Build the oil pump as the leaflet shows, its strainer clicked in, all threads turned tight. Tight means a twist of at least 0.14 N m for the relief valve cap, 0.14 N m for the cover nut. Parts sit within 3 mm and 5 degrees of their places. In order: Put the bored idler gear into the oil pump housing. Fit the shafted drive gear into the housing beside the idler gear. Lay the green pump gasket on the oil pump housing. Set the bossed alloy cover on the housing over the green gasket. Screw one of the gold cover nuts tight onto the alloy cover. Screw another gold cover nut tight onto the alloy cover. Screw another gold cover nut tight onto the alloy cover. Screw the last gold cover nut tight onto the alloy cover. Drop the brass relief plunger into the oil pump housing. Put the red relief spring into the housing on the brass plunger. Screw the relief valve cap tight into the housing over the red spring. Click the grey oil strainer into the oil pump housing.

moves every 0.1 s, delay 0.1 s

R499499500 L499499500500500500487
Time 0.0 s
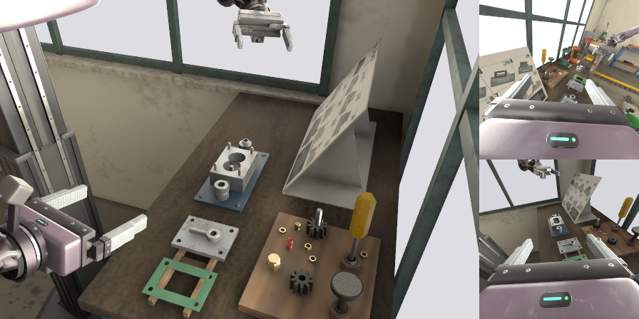C537 R453602357548529583586503449110e361524312 L516586476511520403401489487110e478500540

L499502495501500500500
L500506487502499500460
L501510476503498500500
L502515466505497500465
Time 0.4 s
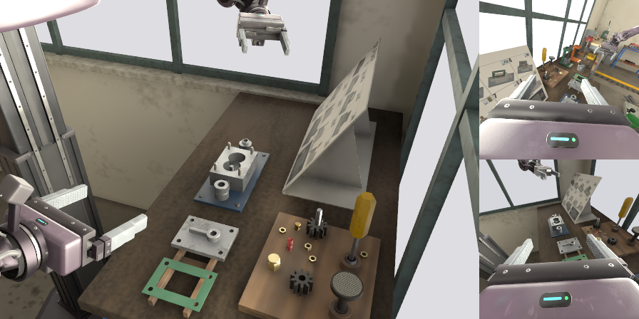C537 R453602357548529583586503449110e361524312 L516588472512522403402489485084e478500540

L502518459507496500500
L502520455507496500500
R498500500 L503520455507496500500
L503520455508496500500
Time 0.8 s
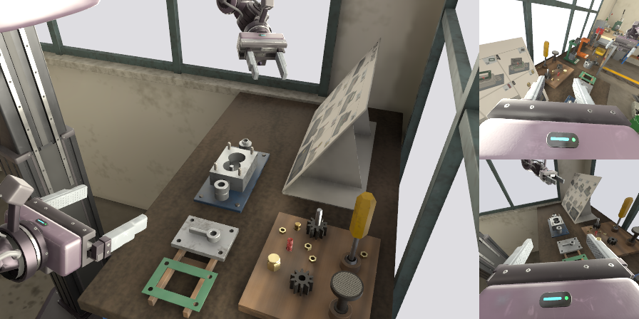C537 R453602357548529583586503449110e361524312 L518597453517531406403491479057e481503539

L503521454508496500500
L503521454507496500500
L504521455507496500500
L503520455507496501500
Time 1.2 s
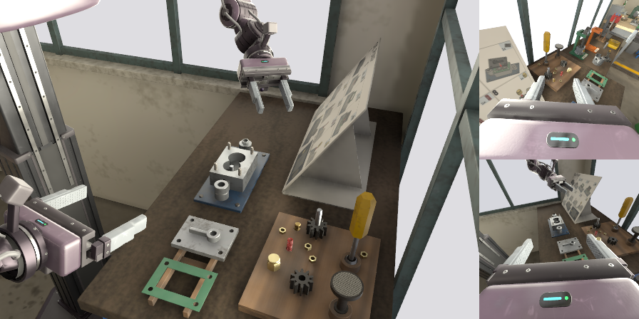C537 R453602357548529583586503449110e361524312 L520607433523541412404493472057e486514535

L503520455507496501500
L503521455507496501500
L503520455507496501500
L503520455508496501500e516529466
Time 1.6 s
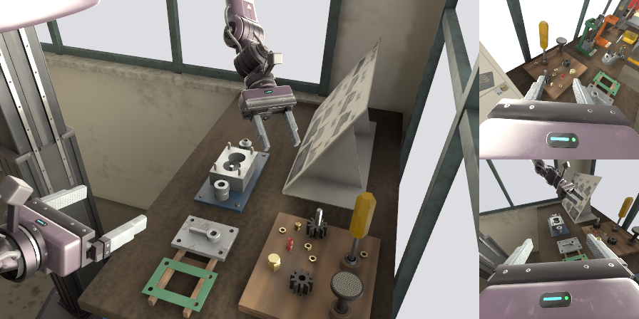C537 R453602357548529583586503449110e361524312 L522617412527550418406495466057e492529526

L504520455507496501500e515528461
L504520456507496501500
L502521456507496502500
L503520455507496502500
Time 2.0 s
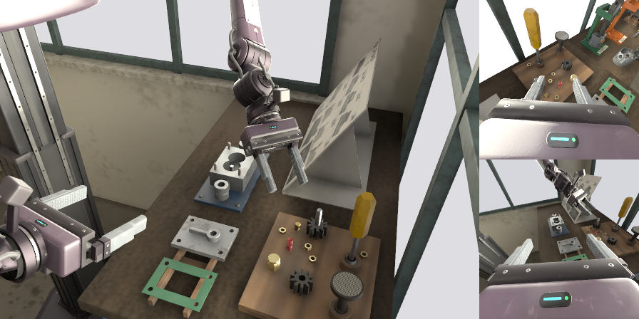C537 R453602357548529583586503449110e361524312 L524626391530559426408497460057e498542510

L503520456507496501500
L503520456507496501500
L502520459506496502500
L503519464505497501500
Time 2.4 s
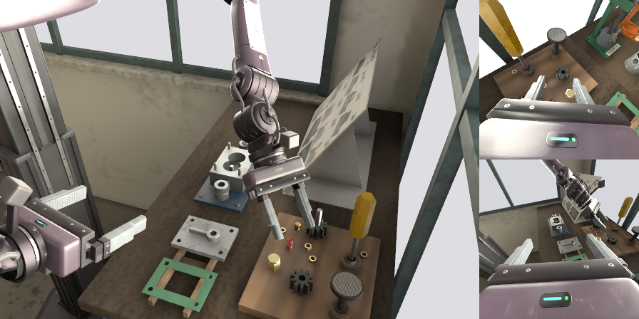C537 R453602357548529583586503449110e361524312 L526636371533568434411499455057e500552488

L503518476504498501500
L503514488
L502508497
L500503501
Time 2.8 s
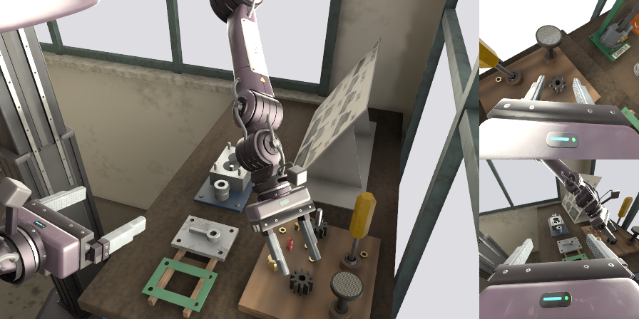C537 R453602357548529583586503449110e360524312 L528643361534571438412500452057e497557472

hold
hold
hold
hold
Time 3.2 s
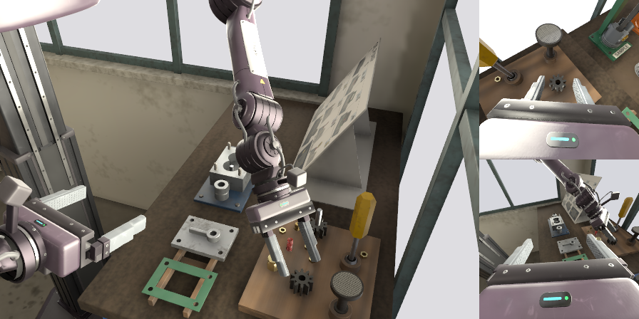C537 R453602357548529583586503449110e361524312 L527644361534571438412500452057e497557472

hold
L500498503
hold
hold
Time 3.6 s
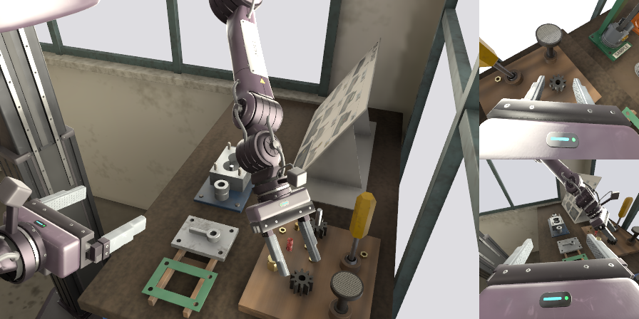C537 R453602357548529583586503449110e361524312 L528644361534571438412500452057e497557472

hold
L499500500
L501504499
L502508498
L502510497
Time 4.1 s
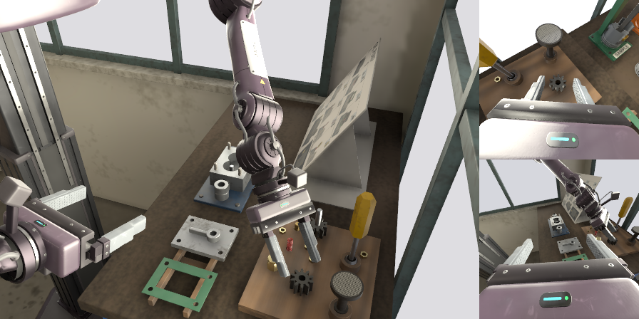C537 R453602357548529583586503449110e361524312 L528645361534571438412500452057e496558470

L502510497
L502508498
L501506499
L501503500
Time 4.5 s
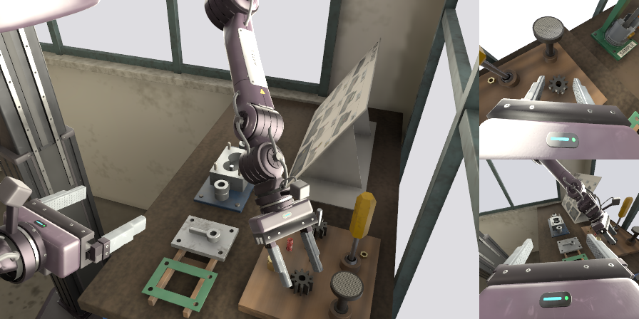C537 R453602357548529583586503449110e361524312 L529649359534571438412500452057e495559467

hold
hold
L499499502500500500493
hold
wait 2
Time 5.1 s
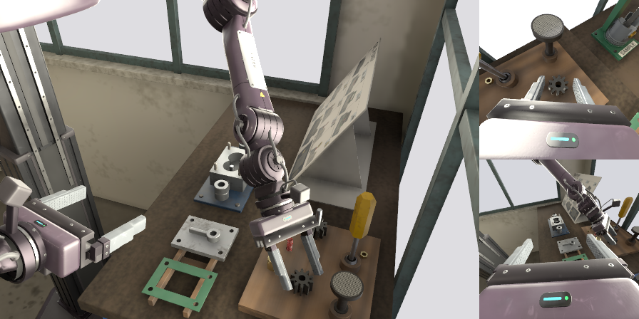C537 R453602357548529583586503449110e361524312 L529650359534571438412500452057e494560466

L500499501
L500499501500500500493
hold
L500499501499500500493
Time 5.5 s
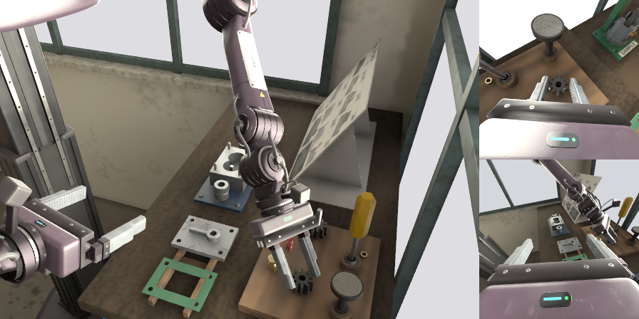C537 R453602357548529583586503449110e361524312 L529650358534571438412500452042e494559466

hold
hold
hold
L500499502500500500493
L500499502500500500504
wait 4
L499499501
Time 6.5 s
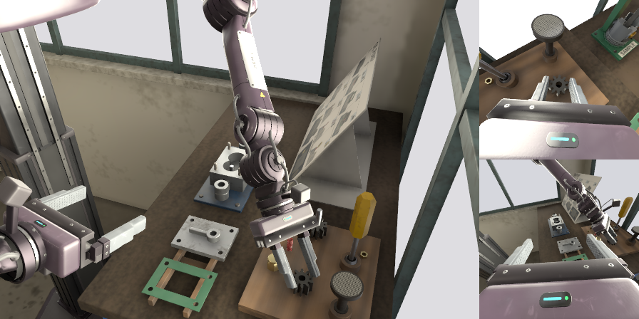C537 R453602357548529583586503449110e361524312 L529650358534571438412500452040e494560466

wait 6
L499491501
L498481502
L496473508500498499500
L491470517500497500500
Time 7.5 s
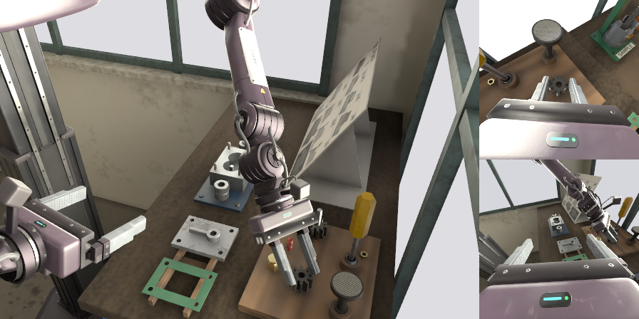C537 R453602357548529583586503449110e361524312 L529647358533571438412500452040e496558468

L484473530499496500500
L478479541499494500500
L474483545500493500500
L473483544500493500500
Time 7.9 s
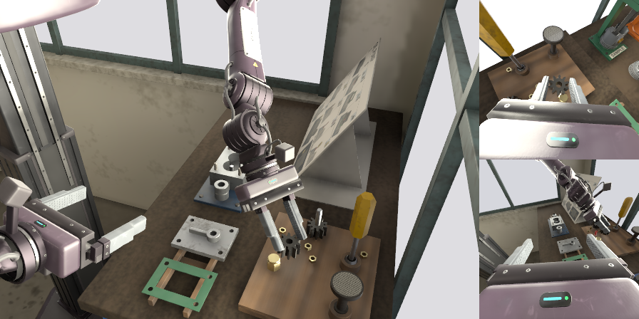C537 R453602357548529583586503449110e360524312 L521634373539571441416500445040e499554489

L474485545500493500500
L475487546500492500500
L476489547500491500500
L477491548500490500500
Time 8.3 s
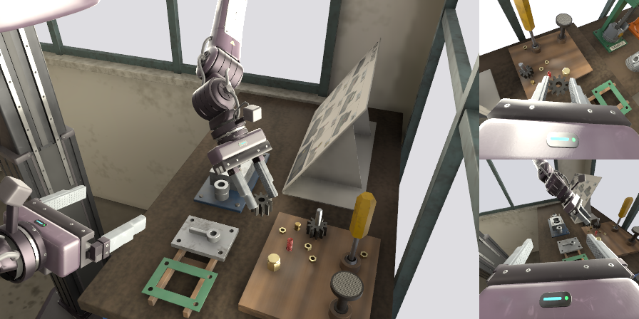C537 R453602357548529583586503449110e361524312 L509628393545571446423500436040e497549505

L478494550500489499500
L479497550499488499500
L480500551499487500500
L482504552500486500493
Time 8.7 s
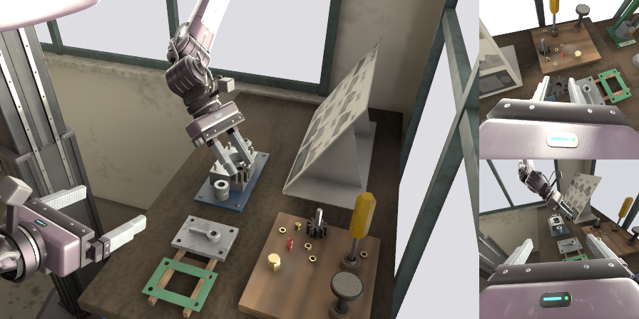C537 R453602357548529583586503449110e361524312 L501625412553571453434500425034e494546512

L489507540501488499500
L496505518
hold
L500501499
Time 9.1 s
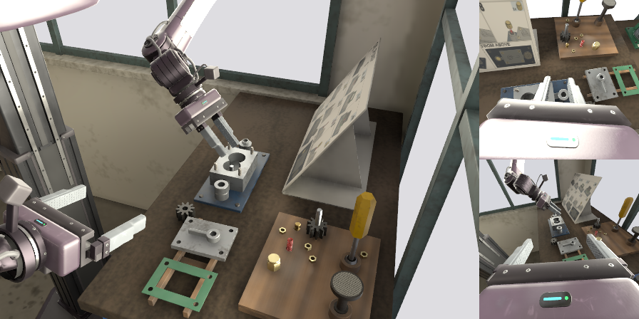C537 R453602357548529583586503449110e361524312 L495627428560571462446500416034e490548516

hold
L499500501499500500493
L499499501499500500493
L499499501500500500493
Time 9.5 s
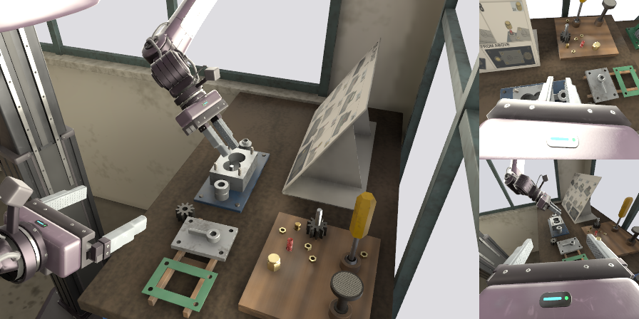C537 R453602357548529583586503449110e361524312 L496628427560571462446500416023e490548515

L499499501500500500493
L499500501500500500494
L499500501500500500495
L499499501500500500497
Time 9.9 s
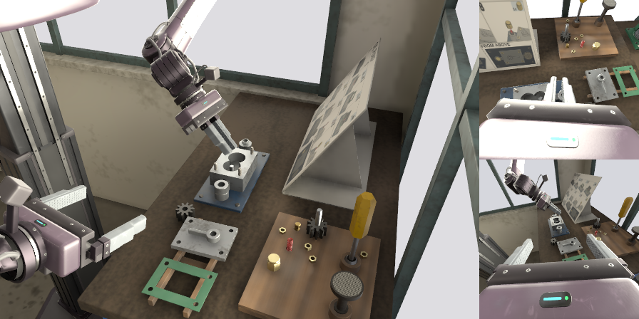C537 R453602357548529583586503449110e361524312 L496627428560571462446500416010e490548516

L499499501500500500497
L496502498500503500540
L488507494500507500540
L478512489501513501540
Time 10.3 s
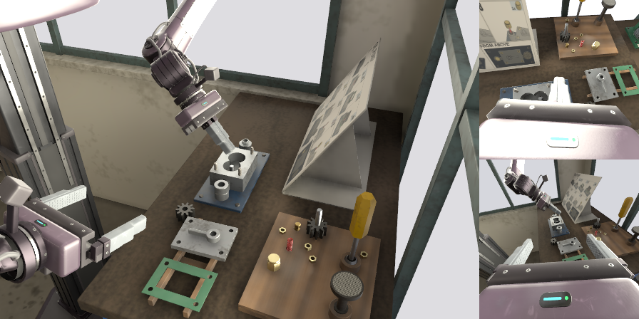C537 R453602357548529583586503449110e361524312 L495628427559571461445500417000e490548516

L468518484502519502540
L462522481502523502540
L459524480502525502540
L462522482502523502534
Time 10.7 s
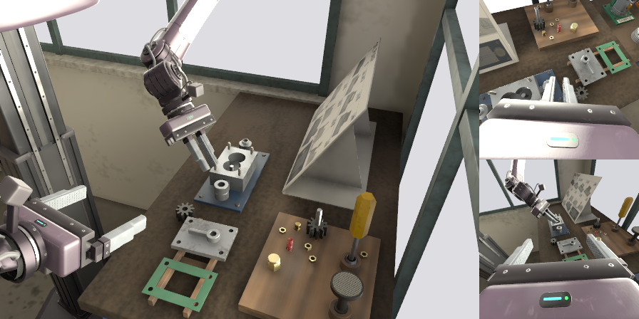C537 R453602357548529583586503449110e361524312 L480637419542573447422501438029e490552512

L470518486502519502500
L481515490501513501500
L491513494500506501500
L497510496500502501500
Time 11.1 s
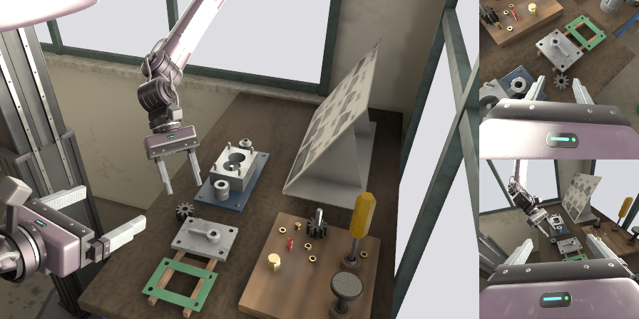C537 R453602357548529583586503449110e361524312 L469645413528575440409500458056e490554509

L500509497500501500500
L501507498
hold
hold
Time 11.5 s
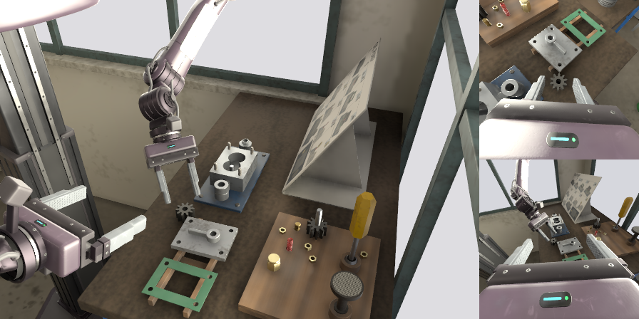C537 R453602357548529583586503449110e361524312 L469649411526575440408500460056e490556506

L499499501
hold
L500502500
L501506498
L501509497
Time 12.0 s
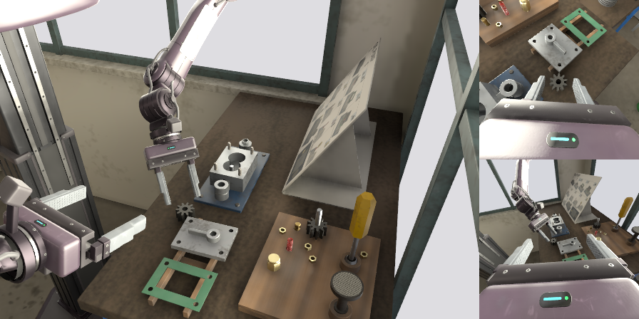C537 R453602357548529583586503449110e361524312 L469650410526575440408500460056e489557506

L501510497
L501509498
L501508498e502503492
L501506499
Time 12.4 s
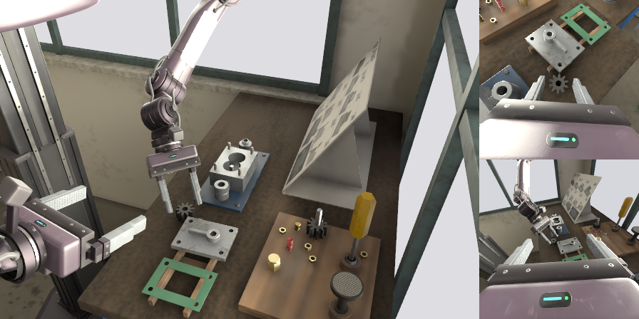C537 R453602357548529583586503449110e361524312 L470654409526575440408500460056e489558504

hold
hold
L499499501500500500493
hold
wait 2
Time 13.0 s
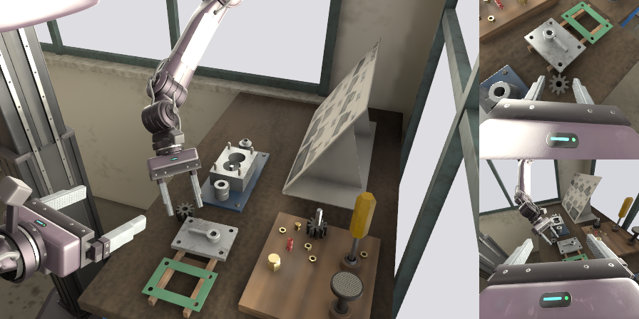C537 R453602357548529583586503449110e361524312 L470655409526575440408500460056e489559502

hold
L499500501500500500493
hold
L500499501500500500493
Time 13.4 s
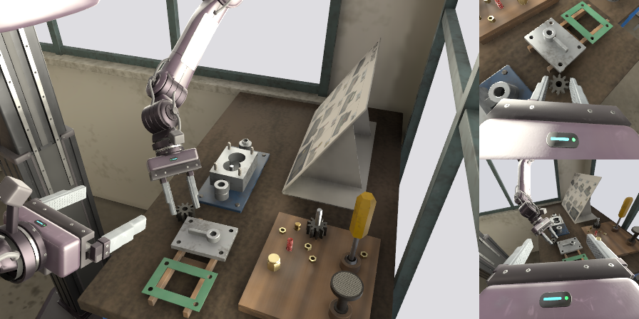C537 R453602357548529583586503449110e361524312 L470655409526576440408500460042e489559502

L500499501
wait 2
L499499500500500500493
L499499500500500500504
hold
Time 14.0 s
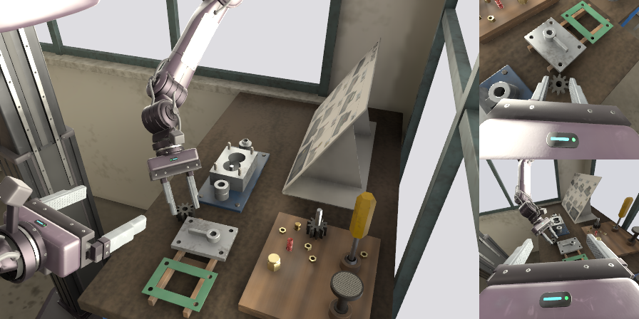C537 R453602357548529583586503449110e361524312 L470655409526576440408500460040e489559502

hold
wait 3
L500492502
L500485502
L500481501
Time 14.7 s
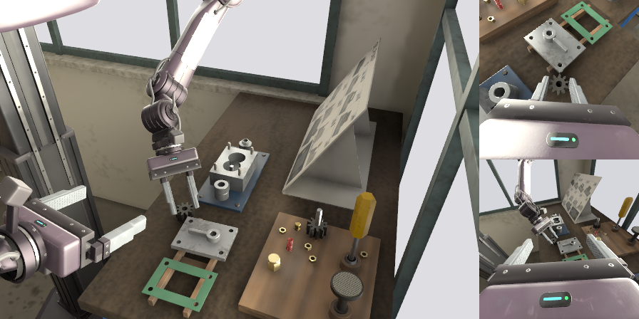C537 R453602357548529583586503449110e361524312 L470654409526576440408500460040e490558503

L500479501
L499477501
L500476502499499500500
L506473508499494500500
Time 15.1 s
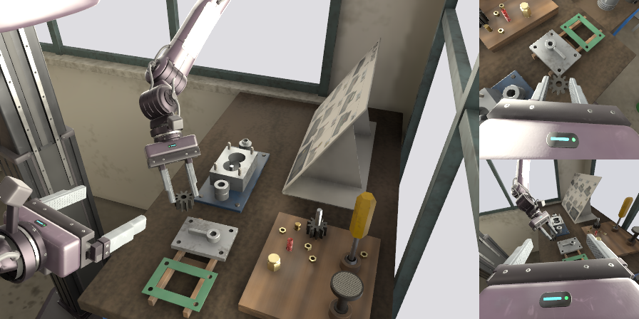C537 R453602357548529583586503449110e361524312 L470645409526576440408500460040e491554506

L514472517500488500500
L523480528500480500500
L531490537500474499500
L533495541500471499500
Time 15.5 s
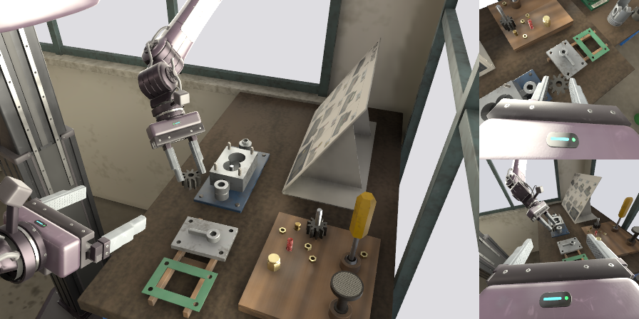C537 R453602357548529583586503449110e361524312 L476634416536576446417500444040e491550513

L533496542500470500500
L533497542500470500500
L530500539500472500500e499497503
L520510526500481499500
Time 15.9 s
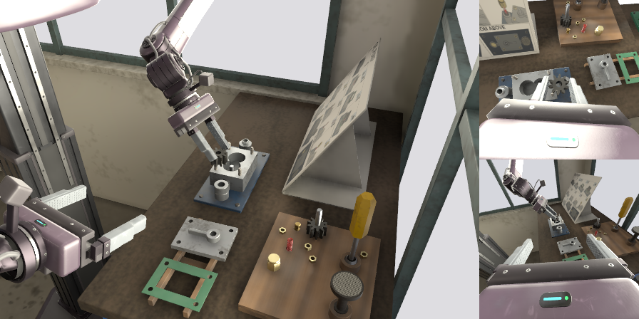C537 R453602357548529583586503449110e361524312 L491633434556576467450500414040e488548518

L510521513500491499500
L502521505
L499515502
L498507501
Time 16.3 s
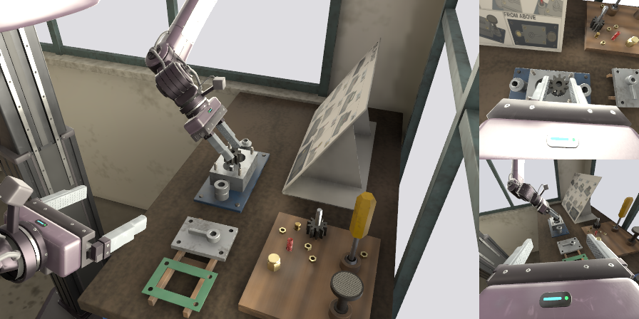C537 R453602357548529583586503449110e361524312 L497640441562576478466500406040e487551516

hold
hold
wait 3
L499501501
L499503501
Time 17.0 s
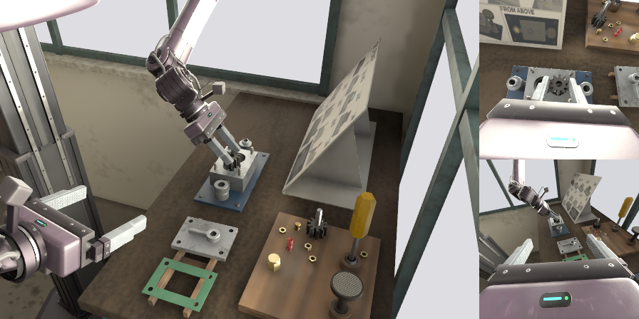C537 R453602357548529583586503449110e361524312 L497642441561576478466500406040e487551516

L499504500
L499504500
L499505501
L499505501
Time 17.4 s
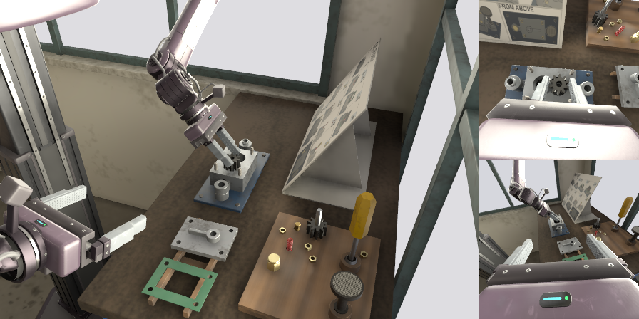C537 R453602357548529583586503449110e361524312 L497644441561576478466500406040e487552516

L499504501
L499504501
L499504501
hold
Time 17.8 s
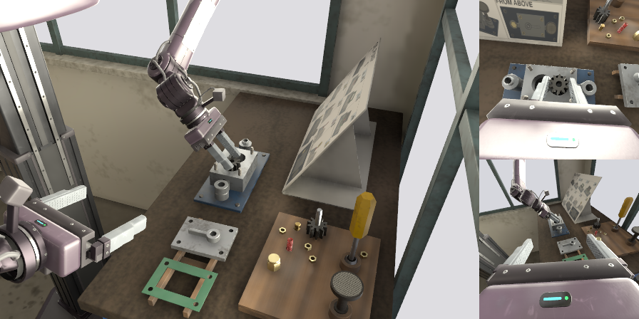C537 R453602357548529583586503449110e361524312 L497646441561576478466500406040e487553515

hold
L499500501500500500512
hold
hold
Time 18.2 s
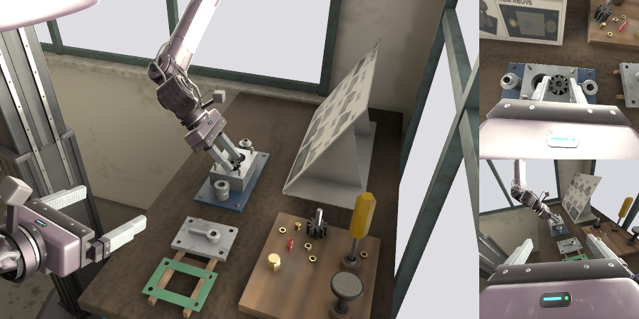C537 R453602357548529583586503449110e361524312 L497647441561576478466500406040e486553515

hold
hold
hold
L496491502
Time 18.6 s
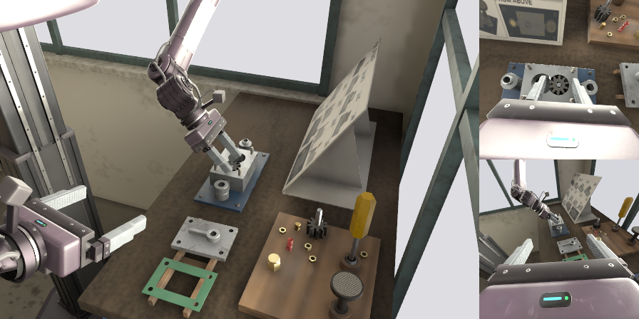C537 R453602357548529583586503449110e361524312 L497647441561576478466500406052e486553515

L494482502500500500486
L499476496500502500500
L507475487500506499476
L521481475500510499500
